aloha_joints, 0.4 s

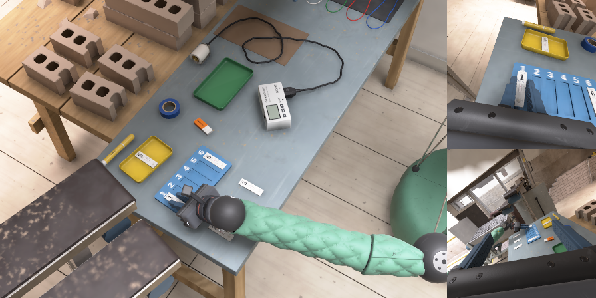R joints -7 82 20 133 62 -21 -133, 671 -386 317, 86 51 -7, 47 -83 -30, 110. L joints 68 16 -58 60 -97 48 -31, 1093 -41 32, 45 -69 -56, -84 -54 0, 19. Torso joints 547. Camera 1200 737 1424, -17 -53 -83, -94 34 -3
[1.182, 0.281, -1.006, 1.040, -1.687, 0.846, -0.539, 0.17, -0.128, 1.431, 0.349, 2.321, 1.080, -0.370, -2.320, 1.00, 0.547]

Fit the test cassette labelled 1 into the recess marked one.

[1.180, 0.279, -1.008, 1.040, -1.689, 0.843, -0.538, 0.00, -0.128, 1.431, 0.349, 2.321, 1.080, -0.370, -2.320, 1.00, 0.547]
